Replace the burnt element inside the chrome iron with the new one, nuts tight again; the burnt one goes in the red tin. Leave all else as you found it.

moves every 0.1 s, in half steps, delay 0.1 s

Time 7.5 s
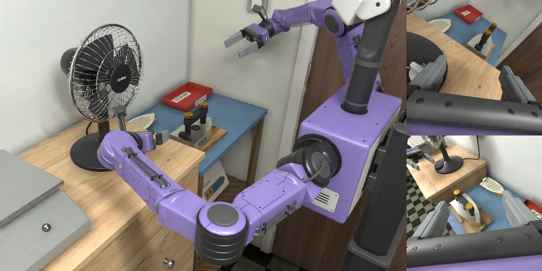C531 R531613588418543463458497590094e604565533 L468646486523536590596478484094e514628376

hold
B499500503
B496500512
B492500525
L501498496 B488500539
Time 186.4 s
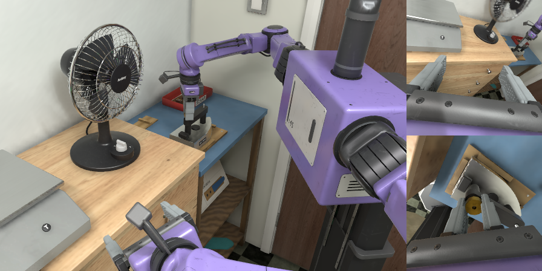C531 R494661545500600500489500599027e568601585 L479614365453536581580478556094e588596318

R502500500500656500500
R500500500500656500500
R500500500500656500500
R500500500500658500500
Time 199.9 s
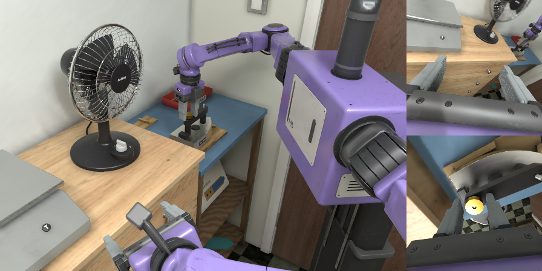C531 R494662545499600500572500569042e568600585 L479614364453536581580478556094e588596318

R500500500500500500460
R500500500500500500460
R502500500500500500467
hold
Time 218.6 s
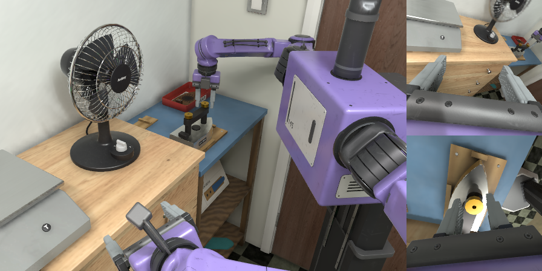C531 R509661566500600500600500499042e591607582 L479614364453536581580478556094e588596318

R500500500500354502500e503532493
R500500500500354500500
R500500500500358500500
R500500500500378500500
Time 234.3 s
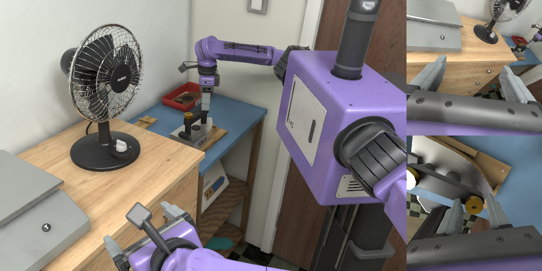C531 R509662567501600500490500599042e591616580 L479614364453536581580478556094e588596318

hold
hold
R500500500500498500460
R500498500500500500460
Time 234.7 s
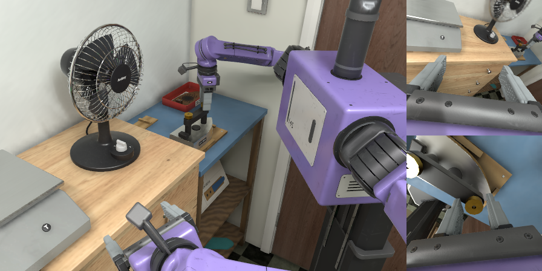C531 R509662567500600500477500597041e591617580 L479614364453536581580478556094e588596318

R500498500500500500473
hold
R500498500500508500500
R500498500500546500500
R500500500500590500500e501486504
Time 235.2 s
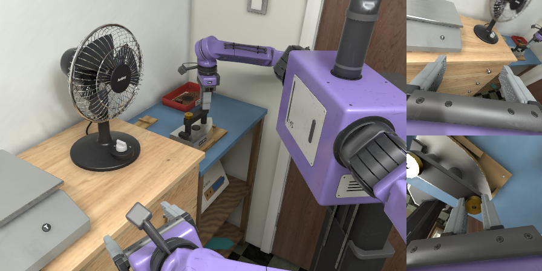C531 R509662566500600500478500597027e591617580 L479614365453536581580478556094e588596318

R500500500500628500500
R500500500500646500500
R500500500500654500500
R500500500500656500500
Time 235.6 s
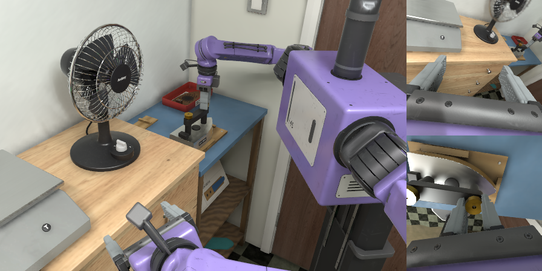C531 R509662566501600500532500595027e591614580 L479614364453536581580478556094e588596318

R500500500500656500500
R500500500500656500500e501476504
R500500500500656500500
R500500500500656500500
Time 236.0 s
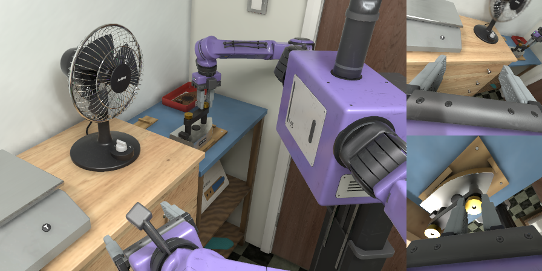C531 R509662566500600500591500540027e591609581 L479614364453536581580478556094e588596318

R500500500500656500500
R500500500500656500500
R500500500500658500500
R500500500500658500500
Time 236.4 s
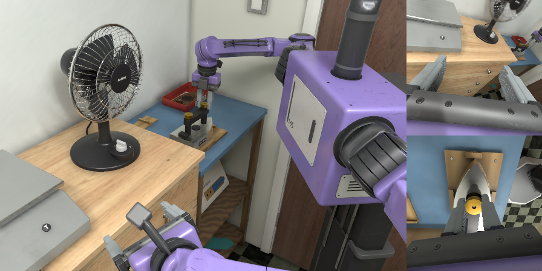C531 R509662566500600500591500460027e591605582 L479614364453536581580478556094e588596318

R502500500500656500500e502476502
R502500500500656500500
R502500500500656500500
R502500500500656500500
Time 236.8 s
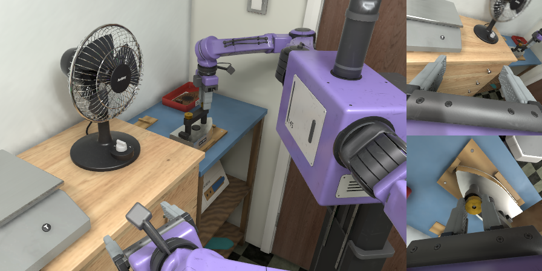C531 R509662566500600500531500405027e591601582 L478614365453536581580478556094e588596318

R502500500500656500500
R502500500500656500500
R502500500500658500500e498480500
R502500500500658500500
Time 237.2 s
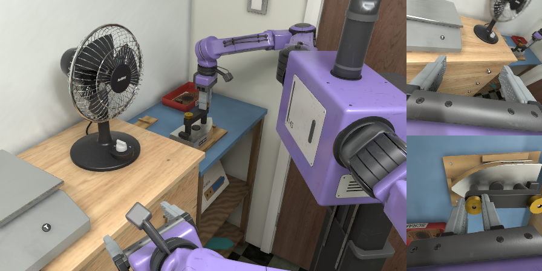C531 R509662567500600500451500413027e591597582 L478614365453536581580478556094e588596318

R502500500500658500500
R502500500500656500500
R502500500500656500500
R502500500500650500500
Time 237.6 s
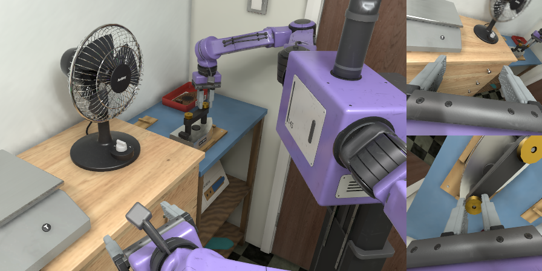C531 R509662567500600501402500478027e590593582 L478614365453536581580478556094e588596318

R500500500500618500500
R500500500500580500500
R500500500500544500500
hold
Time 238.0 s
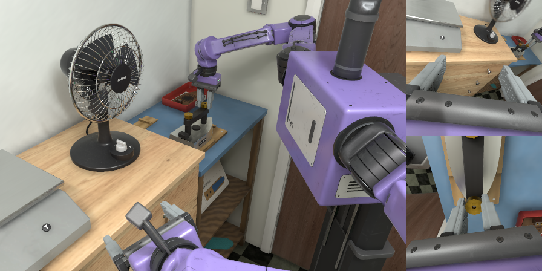C531 R509662567500600501410500545027e590590582 L479614365453536581580478556094e588596318

hold
hold
hold
hold
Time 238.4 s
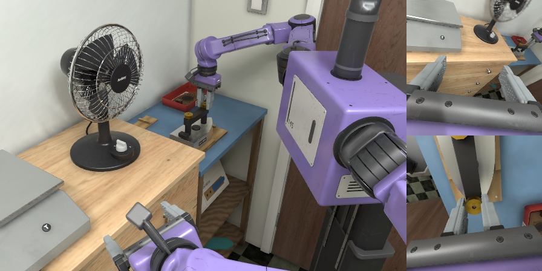C531 R509662567500600501415500552027e589590582 L479614364453536581580478556094e588596318

R500500500500500500515
hold
hold
hold
R500500500500484500500
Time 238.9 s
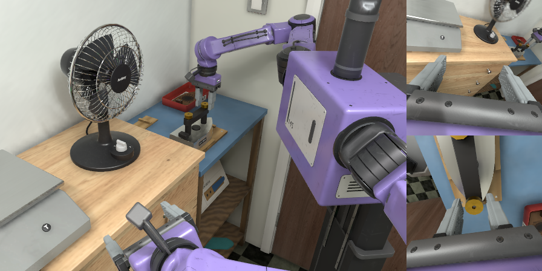C531 R509662567500600501415500552042e589590582 L479614364453536581580478556094e588596318

R500500500500458500500
R500500500500424500500
R502500500500394500500
R500498500500372500500e506526501
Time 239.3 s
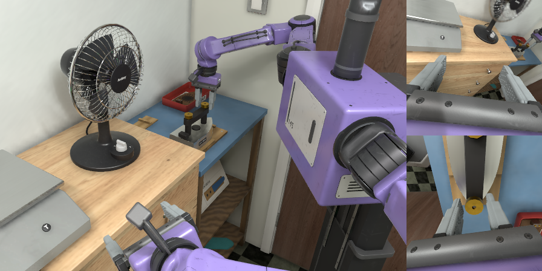C531 R509662566500600501405500531042e590591582 L479614364453536581580478556094e588596318

R500498500500362500500
R500500500500356500500
R500500500500354500500
R500500500500354500500
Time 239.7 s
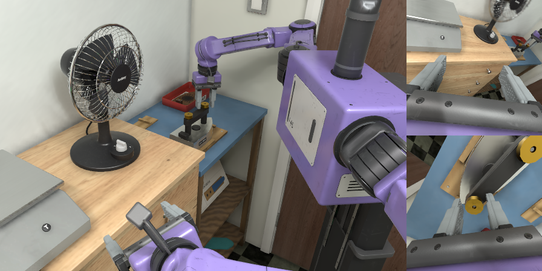C531 R509662567500600500408500460042e591594582 L479614364453536581580478556094e588596318

R500500500500354500500
R500500500500354500500
R500500500500354500500
R502500500500354500500
